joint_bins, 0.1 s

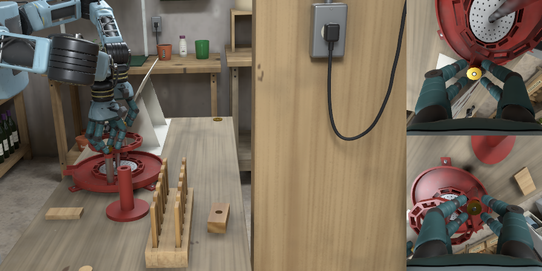R joints 86 41 -105 127 77 -78 -130, 337 -98 142, 0 0 -100, -79 -62 0, 24, tips 18 -20 131, 19 20 131, -19 20 131, -19 -20 131. L joints 105 35 -123 119 90 -63 93, 381 112 143, -1 0 -100, -97 -22 1, 24, tips 18 20 131, 19 -20 131, -19 -20 131, -19 20 131. Torso joints 747. Base. Camera 387 -1365 596, 16 93 -33, 98 -18 -3

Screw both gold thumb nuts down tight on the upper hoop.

128 128 128 128 128 128 128 54 128 128 128 128 128 128 128 128 128 128 128 128 128 128 128 128 128 128 128 54 128 128 128 128 128 128 128 128 128 128 128 128 128 128 128 128
